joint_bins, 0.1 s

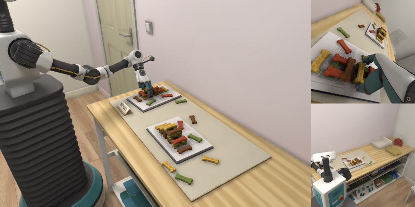R joints 53 -3 45 -38 -106 103, 583 -308 53, 0 0 -100, -31 -95 0, 68, tips 16 15 124, 24 91 125, 4 104 125, -10 43 56, -22 42 51. Torso joints 320. Base. Camera -238 -1332 734, 56 65 -51, 74 -68 -5

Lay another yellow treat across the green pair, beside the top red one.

128 128 128 128 128 128 140 128 128 128 128 128 128 128 128 128 128 128 128 128 128 128 128 128 128 128
